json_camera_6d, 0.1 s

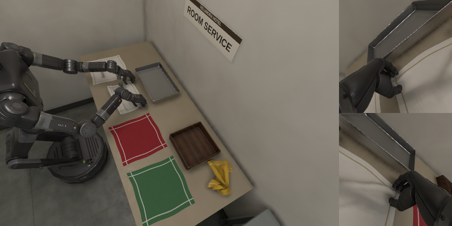R -232 -67 1310, -7 55 83, 89 -34 30, 31, tips 15 24 124, 21 69 126, 4 70 125, -12 68 122, -27 70 109. L -332 -251 1426, -7 55 83, -89 34 -30, 31, tips 14 -24 124, 21 -69 125, 4 -70 125, -13 -68 122, -28 -69 110. Base. Camera 1875, 8 -56 -82
{"right": {"position": [-0.232, -0.067, 1.310], "rotation": [-0.446, -0.763, 0.468, 0.892, -0.339, 0.299], "gripper": 0.031, "thumb": [0.015, 0.024, 0.124], "index": [0.021, 0.069, 0.126], "middle": [0.004, 0.070, 0.125], "ring": [-0.012, 0.068, 0.122], "little": [-0.027, 0.070, 0.109]}, "left": {"position": [-0.332, -0.251, 1.426], "rotation": [0.449, 0.760, -0.470, -0.891, 0.339, -0.303], "gripper": 0.031, "thumb": [0.014, -0.024, 0.124], "index": [0.021, -0.069, 0.125], "middle": [0.004, -0.070, 0.125], "ring": [-0.013, -0.068, 0.122], "little": [-0.028, -0.069, 0.110]}, "base": [0.000, 0.000, 0.000]}

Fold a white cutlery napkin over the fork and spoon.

{"right": {"position": [-0.234, -0.063, 1.313], "rotation": [-0.446, -0.762, 0.469, 0.892, -0.336, 0.301], "gripper": 0.000, "thumb": [0.017, 0.051, 0.115], "index": [0.020, 0.056, 0.121], "middle": [0.004, 0.063, 0.123], "ring": [-0.012, 0.066, 0.122], "little": [-0.027, 0.067, 0.109]}, "left": {"position": [-0.334, -0.248, 1.430], "rotation": [0.449, 0.760, -0.470, -0.891, 0.339, -0.302], "gripper": 0.000, "thumb": [0.017, -0.051, 0.116], "index": [0.020, -0.056, 0.122], "middle": [0.004, -0.063, 0.123], "ring": [-0.013, -0.066, 0.122], "little": [-0.028, -0.067, 0.110]}, "base": [0.000, 0.000, 0.000]}
